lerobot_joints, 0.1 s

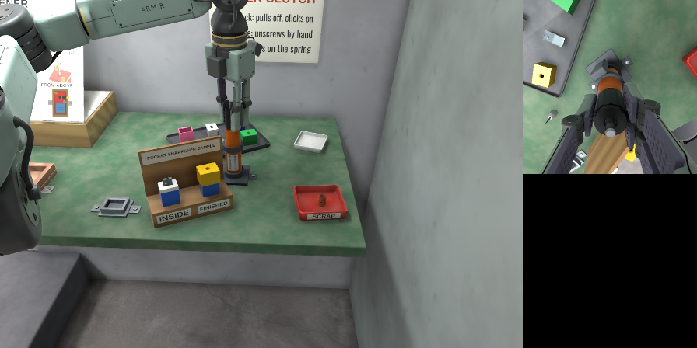R joints -57 98 79 101 -100 -99 141, 724 51 912, 0 0 -100, -11 -99 0, 29. Torso joints 621. Base. Camera 130 -399 1290, 69 44 -58, 54 -84 1
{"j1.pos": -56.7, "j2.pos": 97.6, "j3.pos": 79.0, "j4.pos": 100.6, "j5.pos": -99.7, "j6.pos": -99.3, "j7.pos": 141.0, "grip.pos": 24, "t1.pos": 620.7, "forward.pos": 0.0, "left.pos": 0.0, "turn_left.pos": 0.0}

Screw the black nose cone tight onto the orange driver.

{"j1.pos": -56.5, "j2.pos": 96.7, "j3.pos": 78.2, "j4.pos": 100.8, "j5.pos": -99.0, "j6.pos": -100.1, "j7.pos": 162.1, "grip.pos": 15, "t1.pos": 620.7, "forward.pos": 0.1, "left.pos": 0.0, "turn_left.pos": 0.0}
